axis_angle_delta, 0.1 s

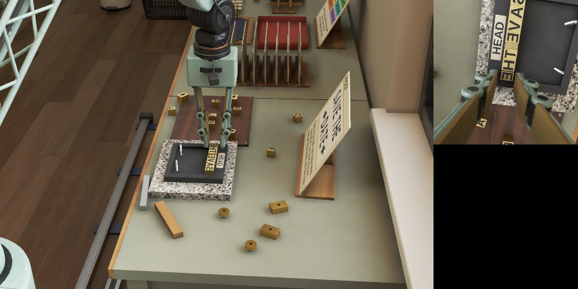R 629 -394 57, 0 0 -100, -7 100 0, 29. Base. Camera -830 -664 923, 84 15 -51, 17 -99 -2

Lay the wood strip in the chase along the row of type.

position: -0.1 0.0 0.4
base: 0.0 0.0 0.0
